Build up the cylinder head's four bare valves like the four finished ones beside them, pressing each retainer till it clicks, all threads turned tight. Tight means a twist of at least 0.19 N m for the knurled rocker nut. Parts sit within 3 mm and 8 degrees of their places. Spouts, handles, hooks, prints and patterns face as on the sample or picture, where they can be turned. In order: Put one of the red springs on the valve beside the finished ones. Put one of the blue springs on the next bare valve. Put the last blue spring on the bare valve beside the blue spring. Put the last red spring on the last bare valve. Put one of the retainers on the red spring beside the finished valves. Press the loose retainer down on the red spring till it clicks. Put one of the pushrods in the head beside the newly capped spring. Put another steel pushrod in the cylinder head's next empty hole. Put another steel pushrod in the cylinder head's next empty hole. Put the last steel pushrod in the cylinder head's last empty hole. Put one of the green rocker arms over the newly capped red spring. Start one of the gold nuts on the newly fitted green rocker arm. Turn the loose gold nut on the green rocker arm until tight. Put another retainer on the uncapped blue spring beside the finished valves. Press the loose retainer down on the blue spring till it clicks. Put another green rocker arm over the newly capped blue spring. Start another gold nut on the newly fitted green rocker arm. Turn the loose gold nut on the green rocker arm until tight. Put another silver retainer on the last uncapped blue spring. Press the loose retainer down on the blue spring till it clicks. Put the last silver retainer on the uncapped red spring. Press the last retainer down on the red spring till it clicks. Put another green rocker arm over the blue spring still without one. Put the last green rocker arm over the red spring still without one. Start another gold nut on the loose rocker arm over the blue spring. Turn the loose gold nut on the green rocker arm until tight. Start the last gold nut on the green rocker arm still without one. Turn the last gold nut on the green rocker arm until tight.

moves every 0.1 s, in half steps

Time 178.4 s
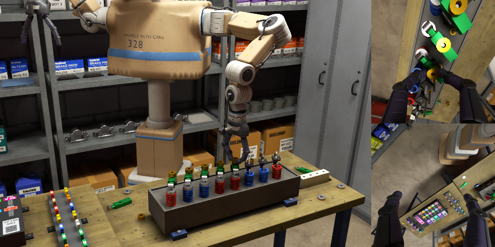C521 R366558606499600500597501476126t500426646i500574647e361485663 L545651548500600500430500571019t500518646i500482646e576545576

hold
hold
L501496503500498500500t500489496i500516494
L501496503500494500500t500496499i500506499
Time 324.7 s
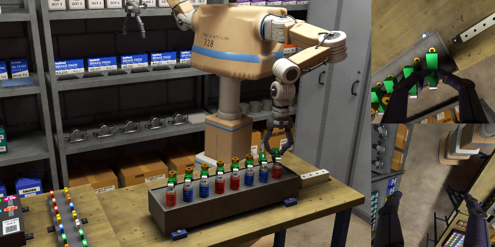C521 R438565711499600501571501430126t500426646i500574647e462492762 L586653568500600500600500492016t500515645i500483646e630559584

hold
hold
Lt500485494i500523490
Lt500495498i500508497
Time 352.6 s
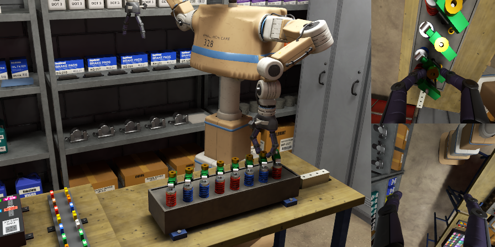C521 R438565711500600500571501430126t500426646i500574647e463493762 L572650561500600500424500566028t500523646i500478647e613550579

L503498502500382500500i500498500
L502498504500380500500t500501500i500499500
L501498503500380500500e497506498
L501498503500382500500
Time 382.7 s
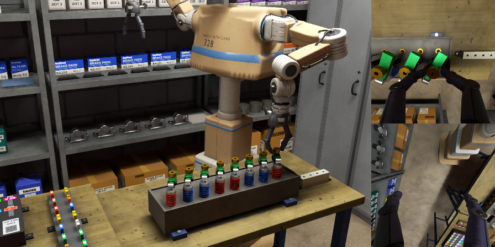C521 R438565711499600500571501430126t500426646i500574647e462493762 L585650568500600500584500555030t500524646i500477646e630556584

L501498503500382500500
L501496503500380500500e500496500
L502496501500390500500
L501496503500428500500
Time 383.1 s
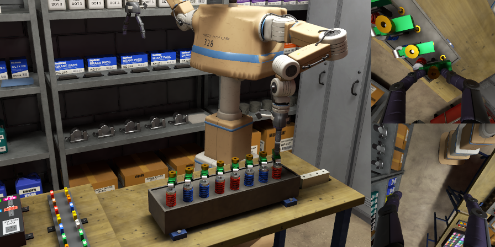C521 R438565711499600500571501430126t500426646i500574647e462493762 L585650567500600500518500598030t500524646i500477646e630556584

hold
hold
hold
Lt500496500i500504500
L499496502497502501500
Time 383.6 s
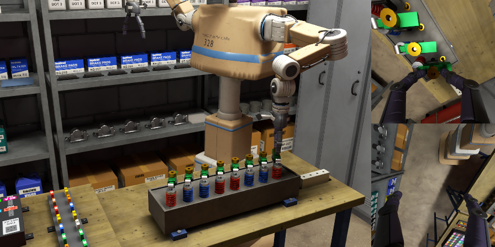C521 R438565711499600501571501430126t500426646i500574647e462493762 L585650568500600500513500599027t500522646i500479646e630557584

L499496502497504501500t500496500
L501496503500508500500t500496500i500504500
L501498503500524500500t500501500i500504500
L501498503500546500500t500499500i500501500
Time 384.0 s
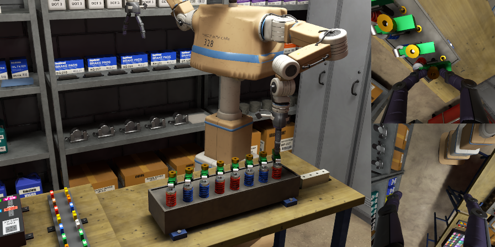C521 R438565711499600500571501430126t500426646i500574647e462493762 L585650568500600500526500597023t500521646i500481647e630557584

L501498503500578500500t500493498i500508497
L501498503500602500500t500487495i500516493
L501496503500614500500t500484494i500521491
L502496501500616500500
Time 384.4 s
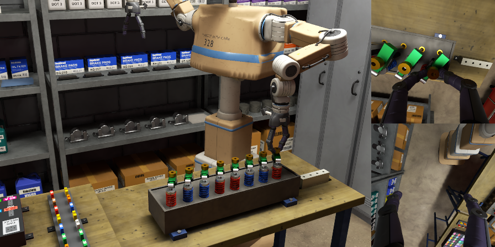C521 R438565711499600501571501430126t500426646i500574647e462493762 L585650568500600500579500562019t500519646i500483646e630557584

L502496501500616500500e495490497
L501496503500618500500
L499496502498618499500i500521492
L499496502500618500500
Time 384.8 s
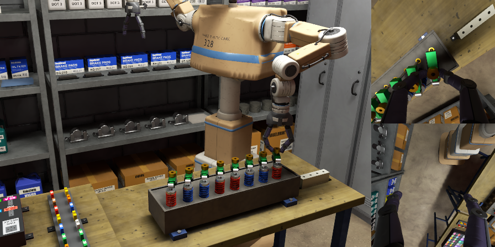C521 R438565711499600500571501430126t500426646i500574647e462493762 L585650568500600500596500471019t500518646i500483646e630555584

L499496502500620500500
L499496502500618500500
L501496503500618500500e496494499
L501496503500616500500
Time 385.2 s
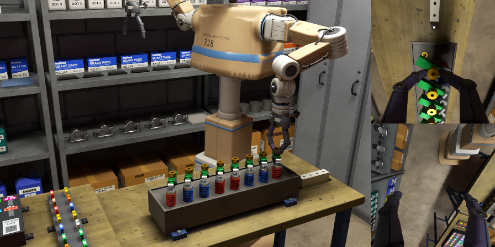C521 R438565711499600501571501430126t500426646i500574647e462493762 L585650568500600500539500408019t500518646i500482646e630555583

L499496502499618502500
L501496503499616502500
L501496503498616499500e493492495
L501496503498618499500
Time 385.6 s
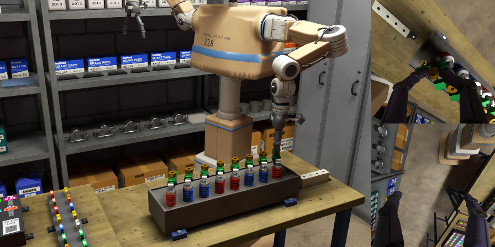C521 R438565711499600501571501430126t500426646i500574647e462492762 L585650568500600500455500411019t500518646i500482646e629554583

L501496503500618500500
L501496503500616500500
L501496503500618500500
L501496503500618500500e493490495
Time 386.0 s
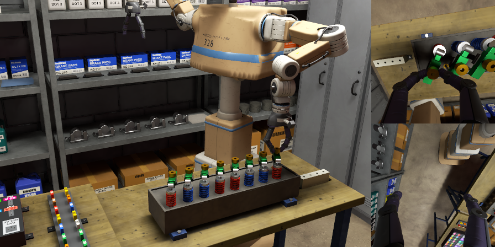C521 R438565711499600501571501430126t500426646i500574647e462493762 L585650568500600500403500475019t500518646i500482646e629553583

L501496503500616500500
L501496503500618500500
L501496503500618500500
L501496503499612502500
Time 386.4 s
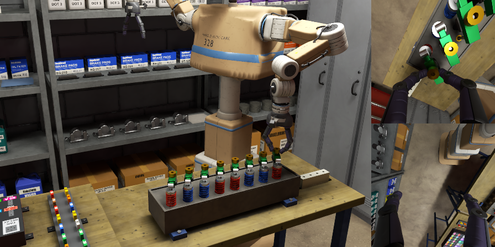C521 R438565711499600501571501430126t500426646i500574647e462493762 L585650568500600500418500557019t500518646i500483646e628552583

L501496503499586502500
L501496503500560500500
L501496503500546500500e492492497
Re503498495 L501496503500542500500
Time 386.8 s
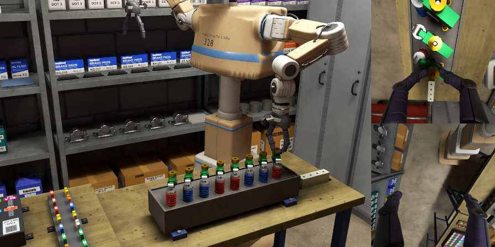C521 R438565711499600501571501430126t500426646i500574647e462492763 L585650568500600500448500585019t500518646i500483646e628551583

Re505500493 L501498503500542500500e488484496
L501496503500534500500e482470495
hold
hold
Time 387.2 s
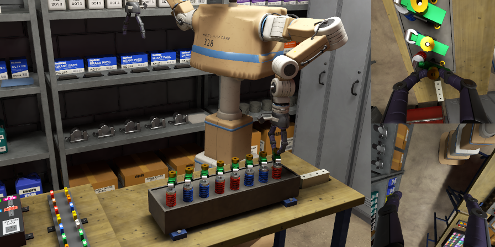C521 R438565711499600501571501430126t500426646i500574647e462492762 L585650568500600500468500595019t500518646i500483646e626547582

hold
hold
Lt500493497i500511496
L502496501500496500500t500499500i500501500
L501496503500482500500t500502500i500498500e500512500
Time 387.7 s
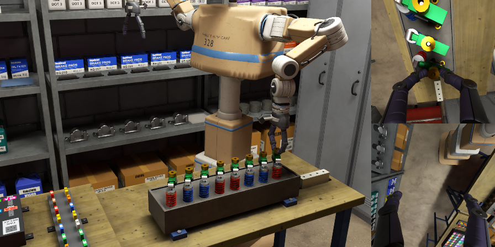C521 R438565711499600500571501430126t500426646i500574647e462492762 L585650567500600500466500594022t500520646i500482646e626547582

L501496503498464499500t500504500i500496500
L502498504500434500500e509526501
L501498503500406500500i500498500
L503498502500390500500
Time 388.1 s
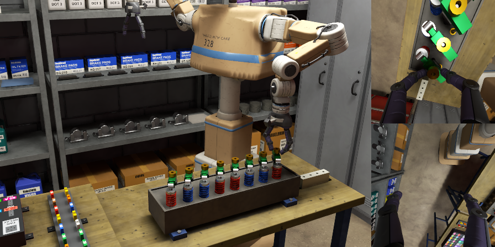C521 R438565711499600500571501430126t500426646i500574647e463493762 L585650568500600500421500562028t500523646i500479646e628552583

L501496503500388500500i500498500
L501496503500390500500
L501496503498386499500
L501498503498386499500t500501500
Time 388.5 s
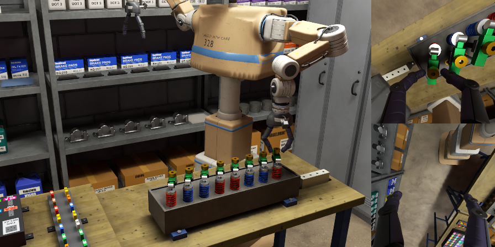C521 R438565711499600500571501430126t500426646i500574647e463492762 L585650568500600500401500485030t500523646i500477646e629553583

L501498503500388500500
L501496503499388502500
L501496503499388502500e498502499
L501498503500386500500
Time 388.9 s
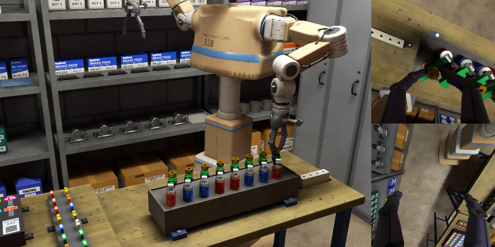C521 R438565711499600501571501430126t500426646i500574647e462492762 L585650568500600500444500417031t500524646i500477646e630554584

L498498503500388500500
L499498504500388500500e495500497
L501496503500388500500
L501496503500388500500
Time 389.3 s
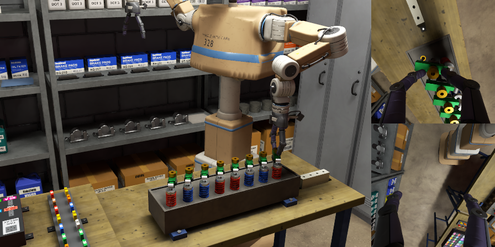C521 R438565711500600500571501430126t500426646i500574647e462492762 L585650568500600500523500403031t500524646i500477646e630555583

L501496503500388500500
L501496503500388500500
L501498503500386500500e498496499
L502498501500388500500
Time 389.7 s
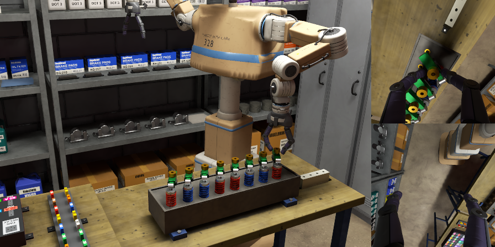C521 R438565711499600500571501430126t500426646i500574647e462492762 L585650568500600500587500450031t500524646i500477646e630555583

L499496502500388500500
L501496503500388500500
L501496503499388502500
L501496503499388502500
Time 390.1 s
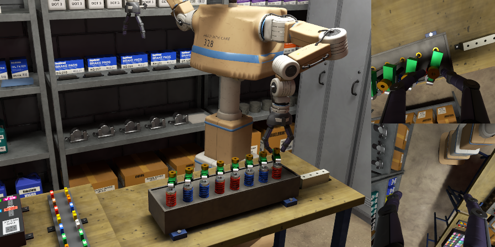C521 R438565711499600501571501430126t500426646i500574647e463492762 L585650568500600500595500531031t500524646i500477646e630556584

L501498503500388500500
L502498501500390500500
L502498501500388500500e498496499
L501496503500388500500
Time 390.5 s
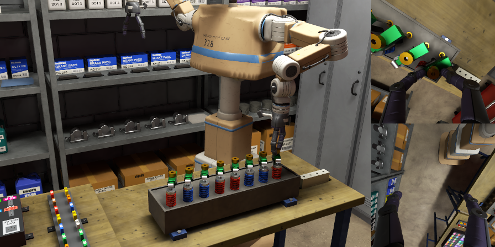C521 R438565711499600500571501430126t500426646i500574647e463492762 L585650567500600500542500591031t500524646i500477646e630557584

L501496503500396500500
L501496503500434500500
hold
hold
